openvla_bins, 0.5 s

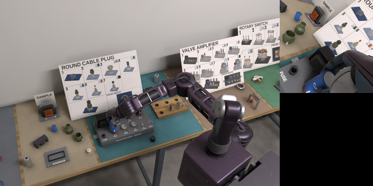R -129 147 1363, -3 73 68, -67 -52 53, 24, tips 13 20 104, 20 57 105, 4 56 105, -8 35 47, -18 35 43. Base. Camera 1162, 4 -72 -69

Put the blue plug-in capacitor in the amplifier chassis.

128 118 119 128 128 128 29 128 128 128 128 128 128 128 128 128 128 128 128 128 128 128 128 128 128
